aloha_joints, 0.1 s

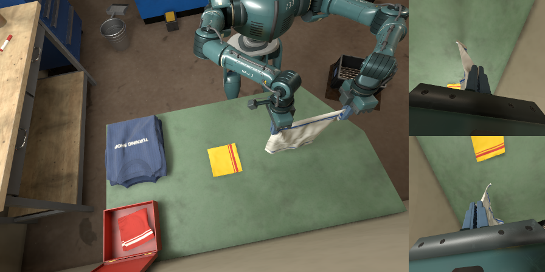R joints 115 17 -105 61 106 -86 -49, 605 -116 1154, 21 1 -98, -98 0 -21, 4. L joints 107 22 -89 65 93 -95 -46, 595 135 1155, 21 1 -98, 98 1 21, 2. Torso joints 425. Base. Camera 876 -348 1843, -39 -2 -92, 14 99 -8
[1.866, 0.381, -1.549, 1.139, 1.615, -1.658, -0.802, 0.02, 1.999, 0.299, -1.827, 1.060, 1.848, -1.503, -0.848, 0.03, 0.425, 0.000, 0.000, 0.000]

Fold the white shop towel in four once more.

[1.884, 0.411, -1.570, 1.206, 1.644, -1.656, -0.765, 0.00, 2.014, 0.333, -1.825, 1.135, 1.848, -1.503, -0.809, 0.06, 0.425, 0.000, 0.000, 0.000]
